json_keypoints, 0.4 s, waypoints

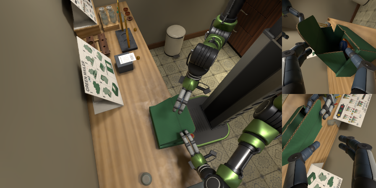R 432 101 1043, 54 56 -63, 42 47 77, 49, tips 0 -33 145, 12 33 146, -12 33 146. L 418 209 915, 12 -98 -14, -18 12 -98, 89, tips 0 53 146, 12 -53 147, -12 -53 147. Base. Camera 629 297 1619, -9 -47 -88, -97 25 -4
{"right": {"points": [367.7, 33.9, 1119.4, 417.5, 84.6, 1016.8, 446.4, 117.1, 1069.7], "thumb": [0.0, -32.7, 145.3], "index": [11.5, 32.8, 146.3], "middle": [-11.5, 33.1, 146.5]}, "left": {"points": [404.1, 326.5, 932.3, 408.5, 215.0, 862.2, 428.1, 202.1, 968.5], "thumb": [0.0, 53.2, 145.7], "index": [11.5, -52.7, 146.8], "middle": [-11.5, -52.8, 147.0]}, "base": [0.0, 0.0, 0.000]}

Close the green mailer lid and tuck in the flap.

{"right": {"points": [360.0, 100.5, 1104.5, 403.2, 147.7, 998.0, 440.5, 173.2, 1044.0], "thumb": [0.0, -31.6, 145.2], "index": [11.5, 31.1, 146.5], "middle": [-11.5, 30.9, 146.7]}, "left": {"points": [403.4, 326.6, 930.0, 407.8, 215.8, 855.7, 428.2, 201.7, 970.0], "thumb": [0.0, 63.1, 143.7], "index": [11.5, -49.9, 146.7], "middle": [-11.5, -53.3, 146.8]}, "base": [0.0, -0.1, 0.000]}
